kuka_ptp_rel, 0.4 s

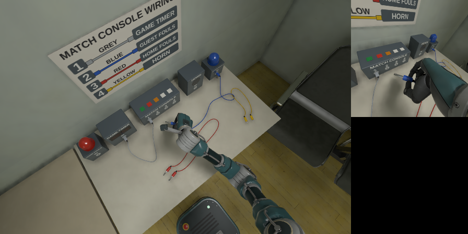R joints 26 18 -17 109 -4 -95 77, 600 -183 193, 33 24 -91, 59 -81 0, 3, tips 18 33 107, 19 58 108, 7 45 64, -10 43 57, -22 42 52. Torso joints 733. Base. Camera 330 -31 1042, 33 -19 -92, -60 -80 -4

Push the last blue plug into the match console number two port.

PTP_REL {A1 0.11, A2 -0.10, A3 -0.02, A4 -0.18, A5 -0.06, A6 0.05, A7 -0.03}
GRIP(0.0)
SET_torso({t1 -36.7})
